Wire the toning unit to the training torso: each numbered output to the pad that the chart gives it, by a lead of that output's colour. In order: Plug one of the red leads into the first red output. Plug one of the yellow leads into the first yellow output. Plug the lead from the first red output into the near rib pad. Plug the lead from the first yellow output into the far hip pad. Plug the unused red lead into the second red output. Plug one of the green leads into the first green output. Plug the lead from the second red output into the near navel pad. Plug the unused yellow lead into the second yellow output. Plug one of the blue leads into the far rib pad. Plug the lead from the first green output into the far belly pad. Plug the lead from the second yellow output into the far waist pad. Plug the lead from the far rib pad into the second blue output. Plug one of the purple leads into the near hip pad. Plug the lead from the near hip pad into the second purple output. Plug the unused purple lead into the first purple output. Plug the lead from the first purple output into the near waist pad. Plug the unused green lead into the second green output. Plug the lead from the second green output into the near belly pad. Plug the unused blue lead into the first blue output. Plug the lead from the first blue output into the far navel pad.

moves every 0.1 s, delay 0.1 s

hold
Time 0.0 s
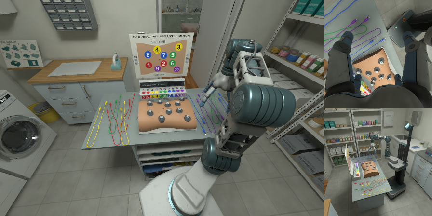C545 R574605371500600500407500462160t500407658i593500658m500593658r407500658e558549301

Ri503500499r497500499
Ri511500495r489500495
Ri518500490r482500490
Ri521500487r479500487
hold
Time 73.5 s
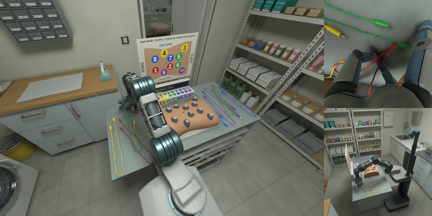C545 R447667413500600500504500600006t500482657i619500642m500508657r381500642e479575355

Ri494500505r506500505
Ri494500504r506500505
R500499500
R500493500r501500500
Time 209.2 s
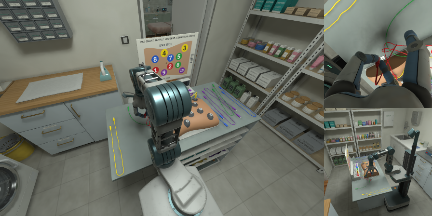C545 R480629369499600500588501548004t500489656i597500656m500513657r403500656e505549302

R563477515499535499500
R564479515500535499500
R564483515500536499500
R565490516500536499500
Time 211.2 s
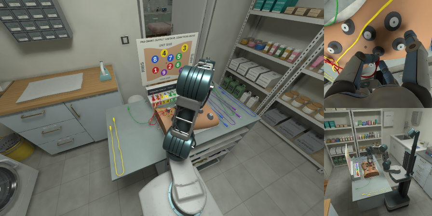C545 R550635385494599490567497426006t500488657i597500656m500513657r403500656e525551328

R500503499
R500502500
hold
hold
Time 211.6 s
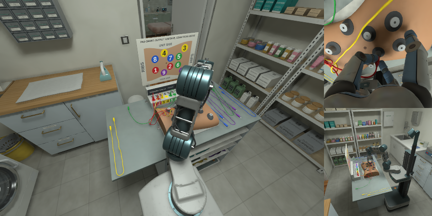C545 R550636385494599490567497426006t500488657i598500656m500513657r403500656e525551329

hold
hold
hold
R501500500
hold
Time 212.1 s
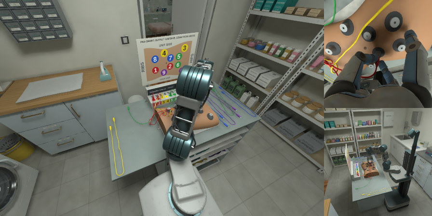C545 R550636385494599490567497426006t500488657i598500656m500513657r403500656e525551329

hold
hold
R500503500t500510494m500485491
R499505499499501500500t500511494m500484490
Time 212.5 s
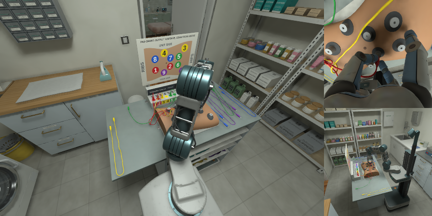C545 R550637385494599490567497426005t500488657i598500656m500513657r403500656e525551329

R499506499m500483490
R499507499t500512493m500480488
R499508499t500515491m500476485
R499507499t500517490m500473483
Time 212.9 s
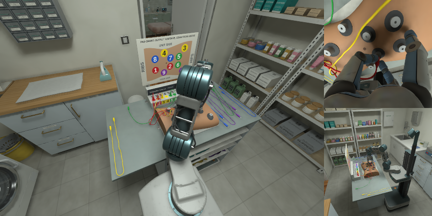C545 R549638385494599490567496426004t500489656i598500656m500513657r403500656e525551330

R500509499t500518489m500470480
R500510499t500520487m500467476
R499511499t500521486m500466475
R499510499
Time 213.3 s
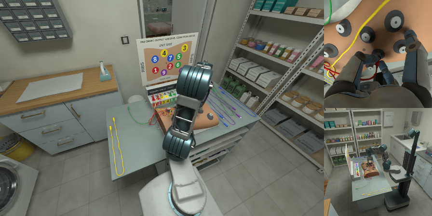C545 R550640385494599490567497426004t500490656i598500656m500513656r403500656e525551330

Rt500521487
hold
R499505499
R499501498
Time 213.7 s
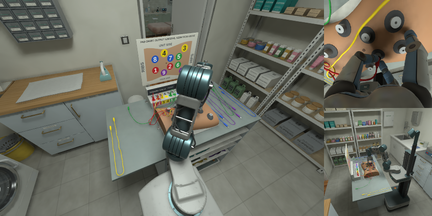C545 R550640385494599490567497426004t500490656i598500656m500512656r403500656e525551330

R499499498
R499497498
R499497499
hold
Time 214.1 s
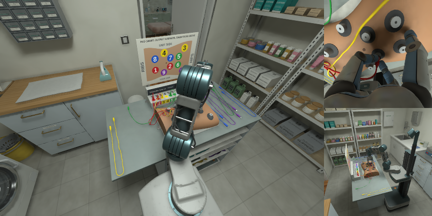C545 R549639385494599490567496426004t500489656i598500656m500513657r403500656e525551329

hold
R500500499
hold
hold
hold
R500500500
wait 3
Rt500516490m500475484
Rt500505497m500492496
Rt500499500m500501500
Rt500497500m500503500
Rt500496500m500504500
